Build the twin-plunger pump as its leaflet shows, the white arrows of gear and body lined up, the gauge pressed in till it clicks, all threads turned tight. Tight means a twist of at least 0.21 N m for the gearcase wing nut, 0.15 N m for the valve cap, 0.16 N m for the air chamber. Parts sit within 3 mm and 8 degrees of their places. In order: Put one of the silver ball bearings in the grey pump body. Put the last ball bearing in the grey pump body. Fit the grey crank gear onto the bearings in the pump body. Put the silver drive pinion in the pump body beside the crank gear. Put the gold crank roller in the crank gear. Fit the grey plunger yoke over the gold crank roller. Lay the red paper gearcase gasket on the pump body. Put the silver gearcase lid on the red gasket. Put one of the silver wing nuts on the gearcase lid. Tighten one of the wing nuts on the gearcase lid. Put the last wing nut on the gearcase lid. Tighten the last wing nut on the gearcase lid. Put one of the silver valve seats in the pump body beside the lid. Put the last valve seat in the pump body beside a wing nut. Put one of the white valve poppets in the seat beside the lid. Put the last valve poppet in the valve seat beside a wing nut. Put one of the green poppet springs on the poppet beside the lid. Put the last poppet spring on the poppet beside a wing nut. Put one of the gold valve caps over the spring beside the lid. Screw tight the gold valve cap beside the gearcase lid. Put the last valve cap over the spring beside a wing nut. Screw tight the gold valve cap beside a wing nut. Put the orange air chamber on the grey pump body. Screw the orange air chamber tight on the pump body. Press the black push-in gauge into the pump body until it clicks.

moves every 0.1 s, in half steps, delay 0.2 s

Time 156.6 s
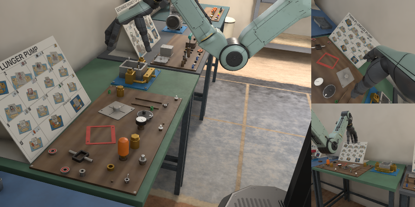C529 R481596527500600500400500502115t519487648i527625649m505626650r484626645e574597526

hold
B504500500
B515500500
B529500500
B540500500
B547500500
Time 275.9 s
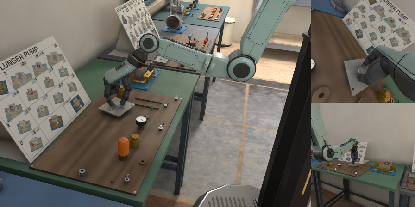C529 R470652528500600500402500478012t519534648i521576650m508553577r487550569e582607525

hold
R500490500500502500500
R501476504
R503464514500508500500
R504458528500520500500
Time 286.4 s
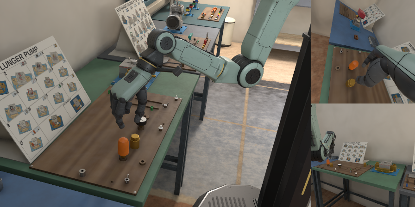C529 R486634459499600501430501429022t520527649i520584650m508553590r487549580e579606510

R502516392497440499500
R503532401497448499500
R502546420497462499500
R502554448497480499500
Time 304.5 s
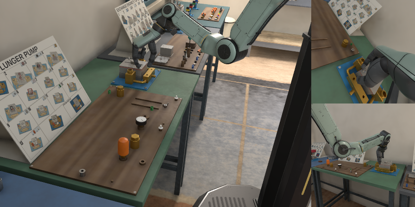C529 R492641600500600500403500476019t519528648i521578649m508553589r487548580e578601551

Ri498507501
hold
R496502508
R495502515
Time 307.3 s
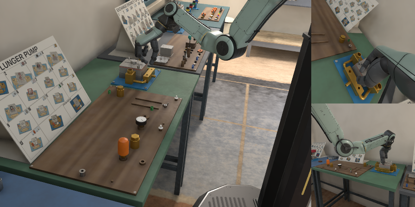C529 R493640607500600500403500477007t519528648i525554640m508553589r487548580e576599556

R499474498
R506470493i499505501
R510474481
R517486459500498500500
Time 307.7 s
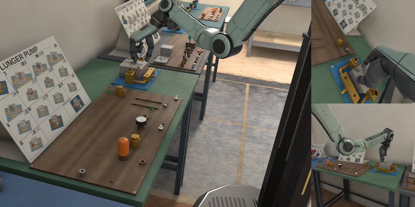C529 R490636606500600500403500477021t519528648i520583650m508553589r487548580e574598556

R524498440500494500500
R533508423500488500500
R539514411498484501500
R542520401497482499500
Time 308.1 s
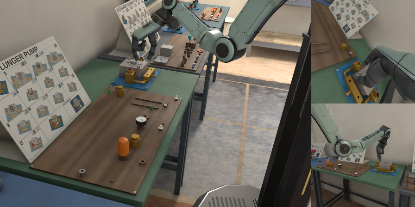C529 R493632598500600501403500475022t519527648i520585650m508553589r487548580e578601551

R542524396499478498500
R542524396499476498500
R544524396497476499500
R546526395497476499500
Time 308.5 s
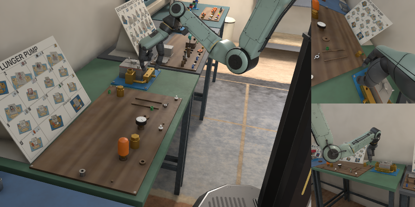C529 R502636576500600501408500462022t519527648i520585650m508553589r487548580e588607538

R543526398498478501500
R536528409498484501500
R531530424497488499500
R524530440497492499500
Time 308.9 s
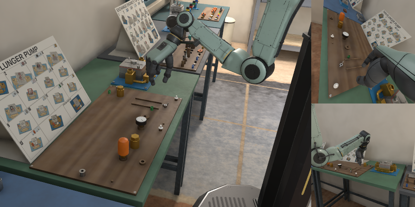C529 R513642551499600501417500445022t519527648i520585650m508553589r487548580e604610523

R518530457498496501500
R511530477
R505524492
hold
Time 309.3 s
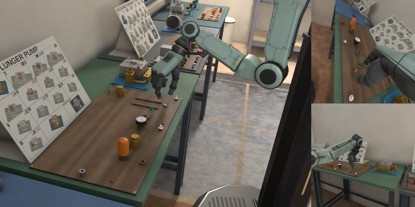C529 R518649539500600500419500441022t519527648i520585650m508553589r487548580e611610518

R500502500
hold
hold
R500508500
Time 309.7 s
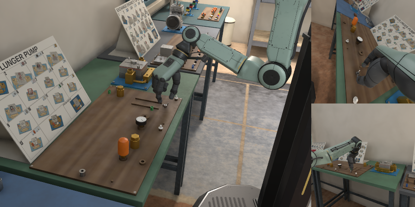C529 R518651539500600500419500441022t519527648i520585650m508553589r487548580e612610517

R500518500
R500520500
R500518500
R501516497502502499500
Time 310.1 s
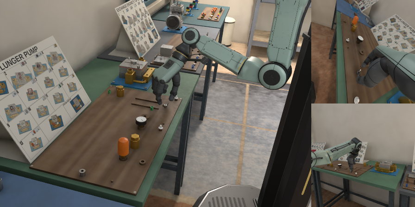C529 R518654539500600500419500441022t519527648i520585650m508553589r487548580e612610517

R499512498
R500506500500500500500
hold
hold
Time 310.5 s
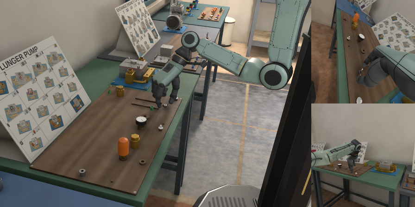C529 R518656539500600500419500441022t519527648i520584650m508553589r487548580e613610517

hold
Rt500503500i500496500
Rt500505500i500495500
Ri501494500
Rt500504500i501494500
Rt500499500i501494500
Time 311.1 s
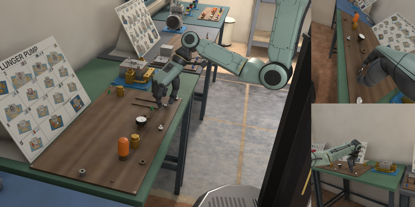C529 R518656539500600500419500441017t519531648i520581650m508553589r487548580e613610517

Rt500502500i500496499
Rt501507499i501493498m500500497r500501497
Rt501513497i501491497m500500496r500500496
hold
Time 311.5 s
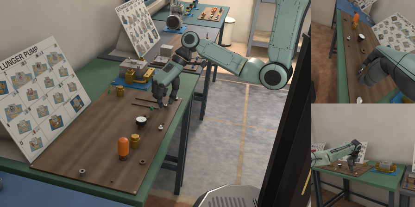C529 R518656539500600500419500441016t519530649i521577650m508553589r487548580e613610517

Rt501513497i501490497m500500496r500500497
R500496500m500500496r500500497
R500490500i502489497m500500496r500500497
R500484500m500500496r500501497
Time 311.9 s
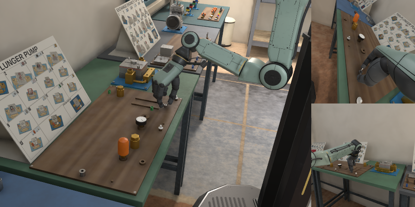C529 R518656539500600500419500441013t519533648i521577650m508553584r487549575e613610517

R500478500m500500496r500501497
R500480500
Rm500500497r500501497
hold
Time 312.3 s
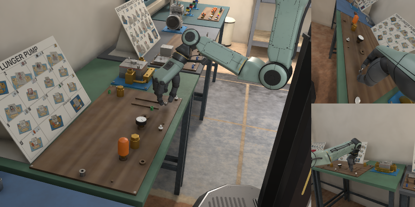C529 R518653539500600500419500441013t519532648i521577650m508553580r487549572e612610517

Rt502512497m500501498r500501498
Rr500501498
R499492503
R495478510
